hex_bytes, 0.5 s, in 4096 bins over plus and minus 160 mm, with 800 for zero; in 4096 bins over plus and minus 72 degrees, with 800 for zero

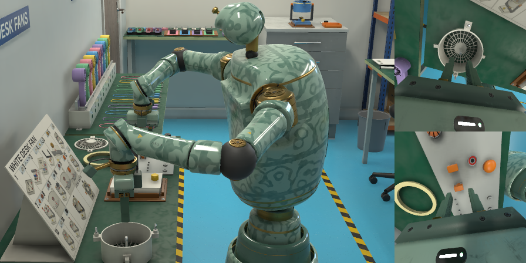R -189 747 1967, 0 100 -1, 100 0 -2, 38. L -177 692 1314, 1 100 0, -13 0 99, 28. Base. Camera 807, 0 33 94, 100 -1 0

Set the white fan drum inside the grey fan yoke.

81D7E58028018057DCA7C800800800800800800BF5800800800
